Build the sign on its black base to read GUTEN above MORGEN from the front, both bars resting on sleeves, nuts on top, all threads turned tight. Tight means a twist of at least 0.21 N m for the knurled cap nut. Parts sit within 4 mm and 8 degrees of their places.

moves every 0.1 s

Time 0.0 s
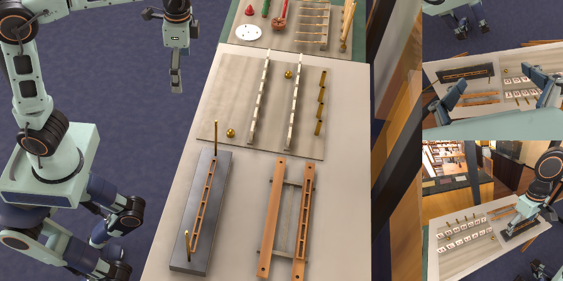C551 R483699477500600499511501599138e401634448

hold
R500498500
R500493500e500493500
R500486500e500485500
R500480500e500480500
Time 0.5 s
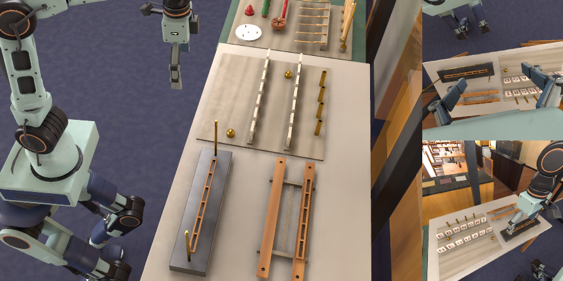C551 R483695477500600499511501599138e401631448

R500475500e500480500
R500475500e500480500
R500478500e500480500
R500481500e500480500
R500481500e500480500
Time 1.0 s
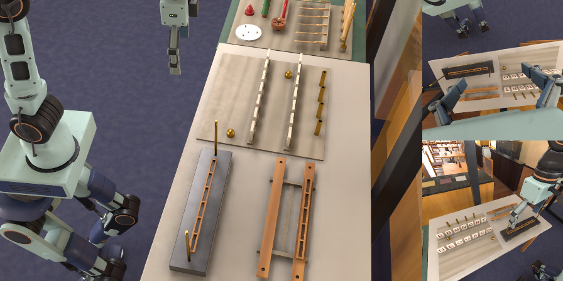C551 R483683477500600499511501599138e401620448

R500480500e500479500
R500480500e500479500
R500480500e500479500
R500480500e500479500
R500479500e500479500
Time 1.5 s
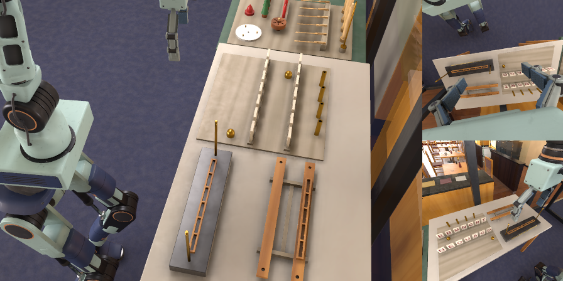C551 R483672477500600499511501599138e401609448

R500480500e500479500
R500484499e500479500
R500490499e500484500
hold
hold
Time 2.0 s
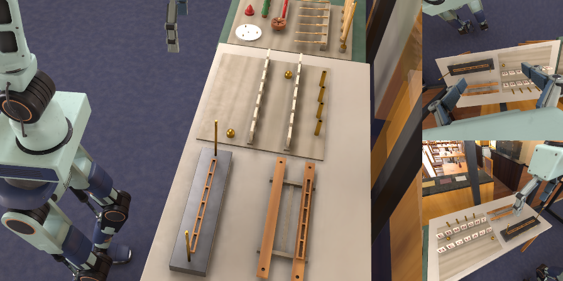C551 R483665476500600499511501599138e401600448

hold
R500499501
hold
hold
B501503499
B503508498
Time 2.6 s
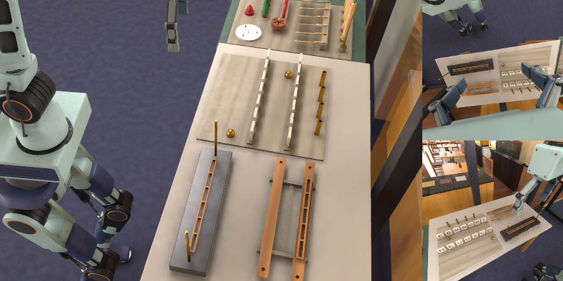C551 R483665477500600499511501599138e401600449

B504513497
B505517496
B507521495
B509524494
B509527494
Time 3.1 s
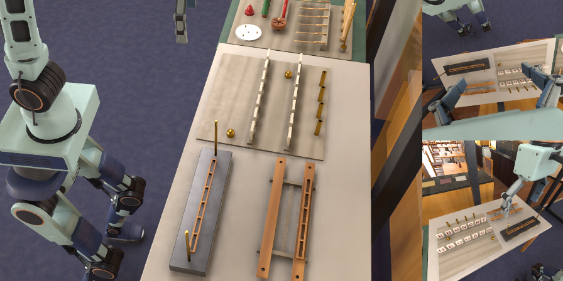C551 R489665486500600499513501599138e406600458

B510530493
B511533492
B512535491
B513537491
B513537491
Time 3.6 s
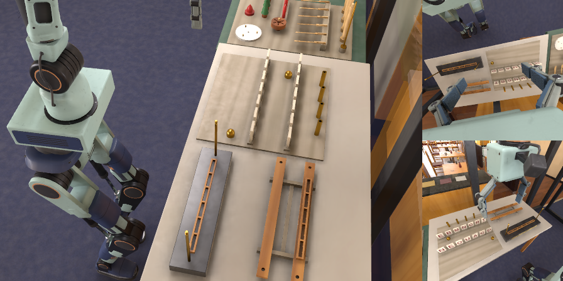C551 R498665499500600499515501599138e414600474

B513538491
B512537491
B512537491
B512536491
B512534492
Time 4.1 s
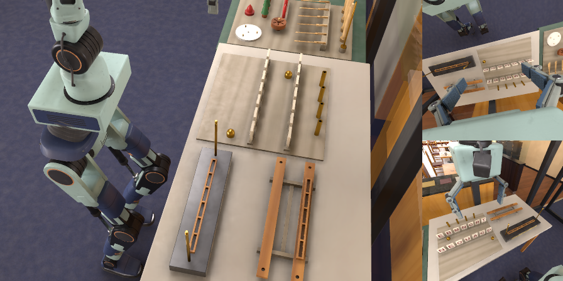C551 R510665516500600499519501598138e424600492

B511531493
B510529493
B509526493
B507522494
B506518496
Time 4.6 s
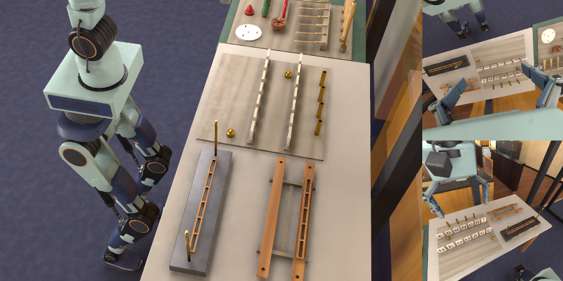C551 R517665525500600499521501598138e432600506

B505514497
B504510498
B502506498
hold
hold
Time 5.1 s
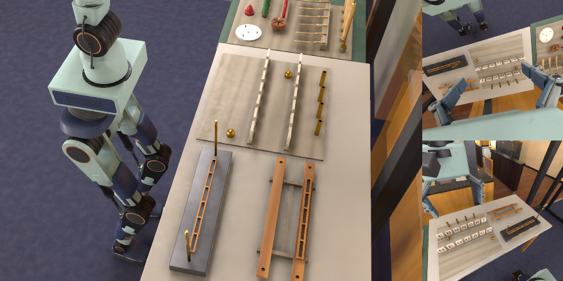C551 R520665529500600499522501598138e435600510

hold
hold
hold
R506508499500500500460
R514517497500500500460
R523529494500500500460
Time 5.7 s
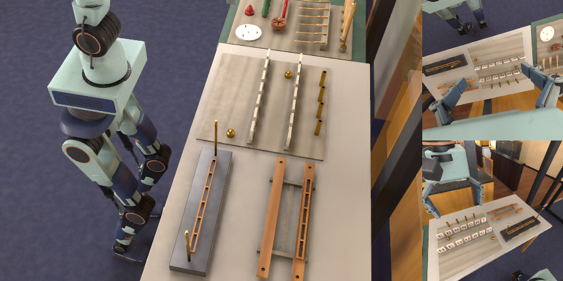C551 R522667528500600499522501598137e438600509

R529537493500500499460
R533542492500500498460
R534543492500500497460
R534542492500500497460
R534542491499500497460
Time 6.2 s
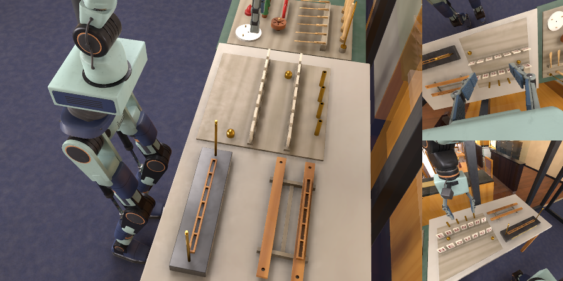C551 R540690524502600499522501598083e455605504

R535543491499500497460
R536542491500500497466
R536541490500500497500
R536542490500500496500
R536542490
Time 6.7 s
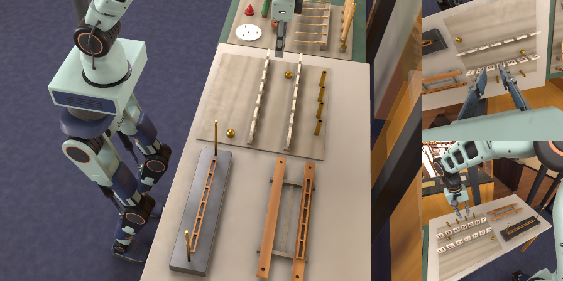C551 R559713519506600498521501598036e475615500

R537541490499500497500
R537541490499499496500
R536540490e530530494
R536541489500500497500e531534494
R537541489500500497500e529536496
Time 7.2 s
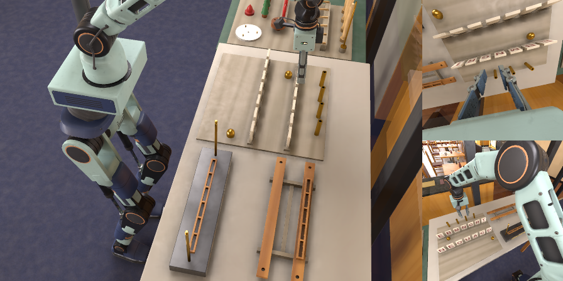C551 R578735513509600497521501598036e493632498

R536540490500500497500
R534538490499500497500
R527531492
R519520495
R510509497
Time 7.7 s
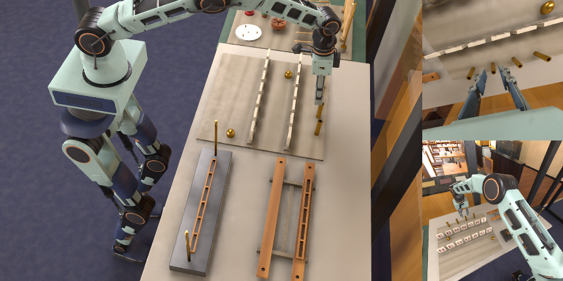C551 R593752509511599496520501598036e506651498

R504503499
hold
hold
R505502499
R508506498
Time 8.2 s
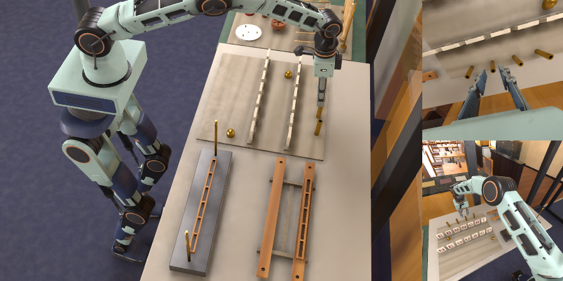C551 R596753508513599496520501598036e506653498

R507515499500500499500
R503521499
R500521500
R500517500
R500510500
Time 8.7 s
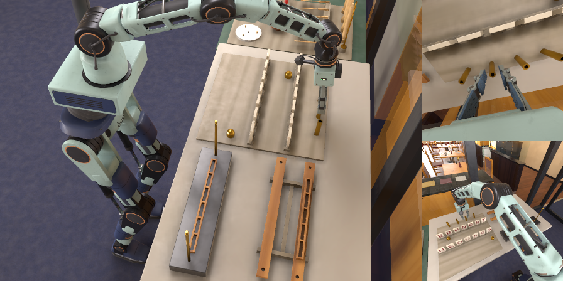C551 R597763508513599496520501598036e509659499

hold
hold
R500500500500501500464
R500500500
hold
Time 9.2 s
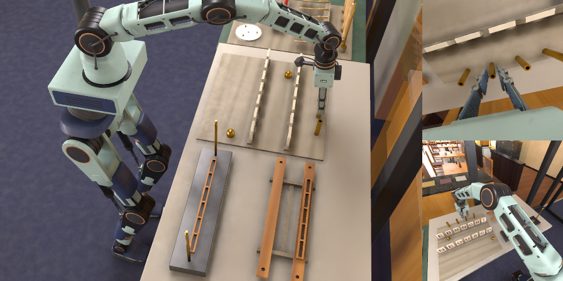C551 R597764508513599496521501598021e509659499

hold
hold
hold
R500498500
R500491500
R499482499
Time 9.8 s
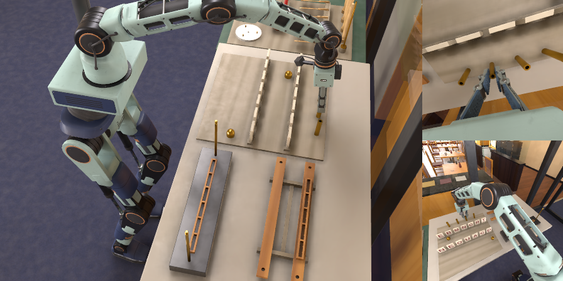C551 R597762508513599496521501598015e509658499

R493476496
R484474493
R473473488
R463474483
R457474480
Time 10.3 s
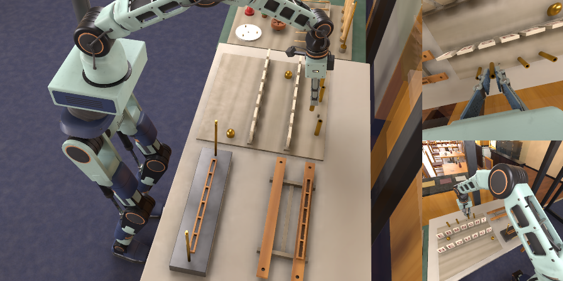C551 R586749503514599496521501598015e499641494

R455475479501499501500e465460482
R454475478e463463483
R453475477e461465487
R454475478
R454476478
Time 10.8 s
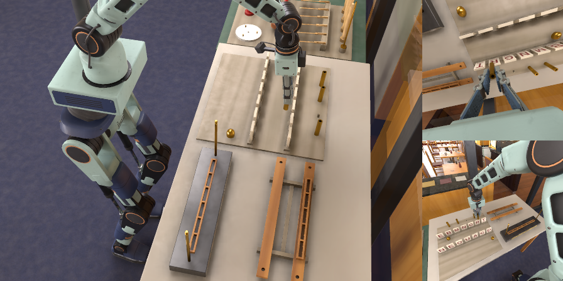C551 R561736491515599497520500598015e478620488

R455476477
R454476477
R455475477
R455475476
R455475475
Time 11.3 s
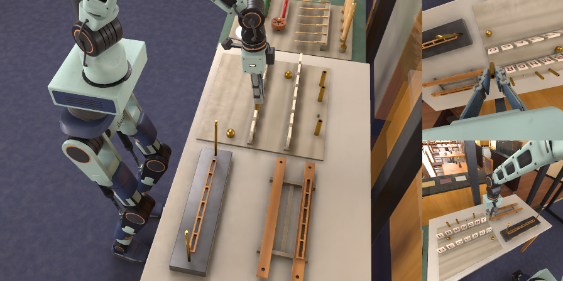C551 R536723479514599497521500598015e454606490

R455476475
R454478474
R455482474
R461491477
R468499480
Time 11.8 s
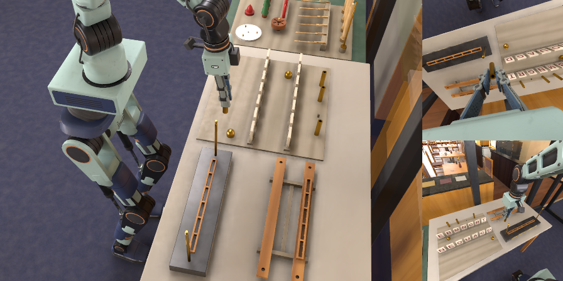C551 R512713466514599497521500598015e435600501

R482502488
hold
hold
hold
R500505500499500500500
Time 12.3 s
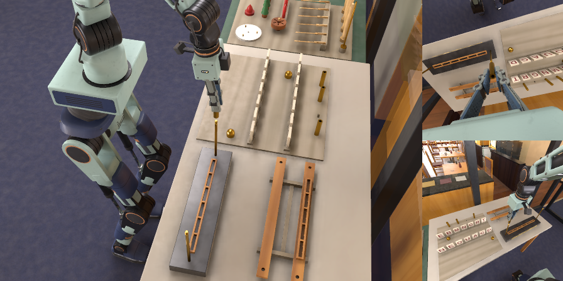C551 R507714463513599497521500598015e433600502

R500510500
R500510500
R500507500
R500506500
R500506500
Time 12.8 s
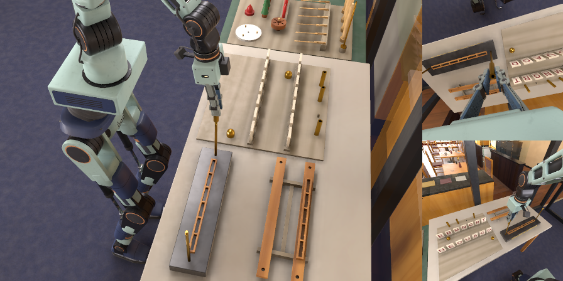C551 R507718463513599496521501598015e435600500

hold
hold
hold
R500509500
R500520500
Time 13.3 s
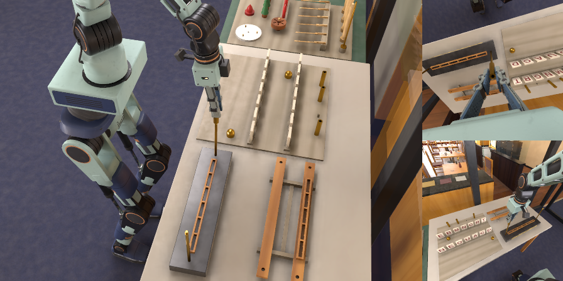C551 R507721463513599496521501598015e436601499

R500535500
R500545500
R500550500
R500551501499500499500
R499548501
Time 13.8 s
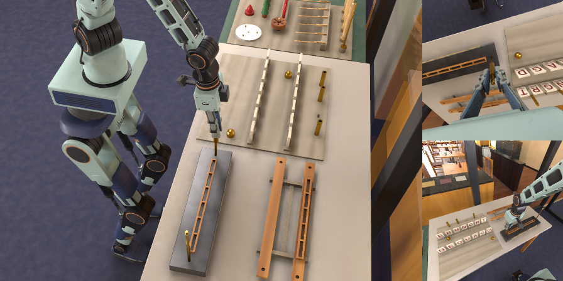C551 R508745463513599496520501598015e449606485

R499543501
R499531501
R499518501
R499508501
hold
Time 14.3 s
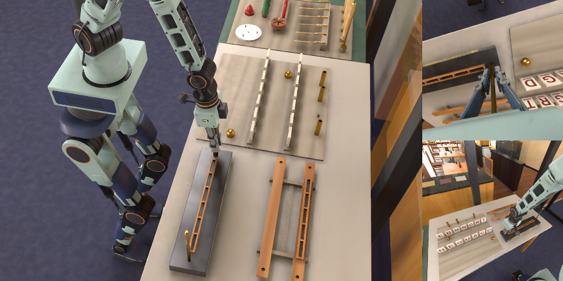C551 R508759463514599496520501598015e460612479

hold
R500501501501500501521
hold
R500500499500500500500
hold
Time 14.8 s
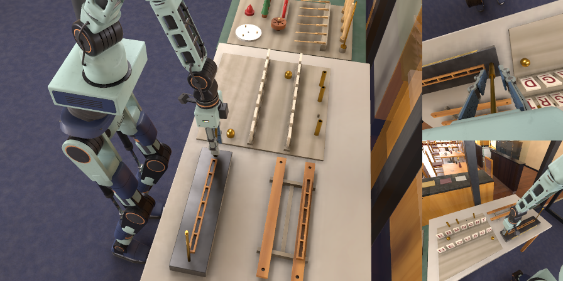C551 R508759463513599496520501598036e461613478

hold
R500500500
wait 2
R500492500
R502484499
R512482497
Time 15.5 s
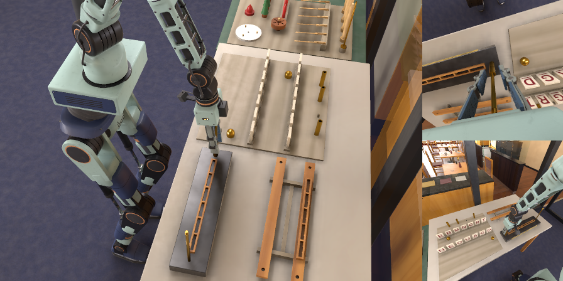C551 R507757463513599496520501598036e458611479

R524485496
R538489498500500499500
R547491503e517509498
R551494511500500499500e522511500
R552496518499500498500e525511506
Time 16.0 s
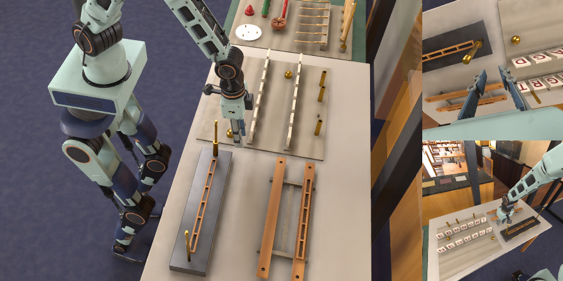C551 R528750464514599496521501598036e464614480

R549498525499500497500
R546499530
R543500535500500497500
R540501538
R538501541499500497500
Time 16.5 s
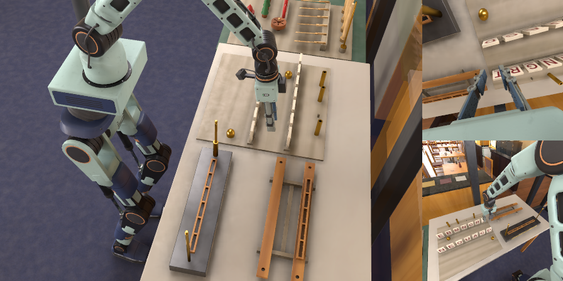C551 R551749478518598495521501598036e478620487

R537501542499500497500
R535501543500500497500
R535501543500500497500
R535501544
R535501543500500498500
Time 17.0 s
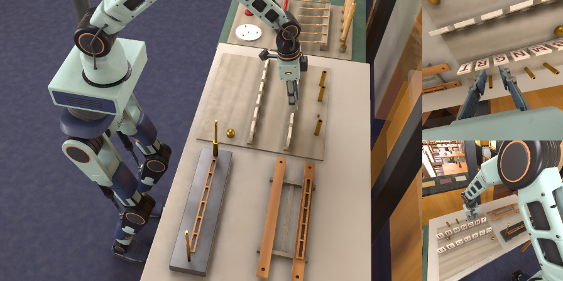C551 R573750503522597494521501598036e490628500

R536501542500500497500
R537502540499500497500
R539505536
R538509532500500498500
R530511524
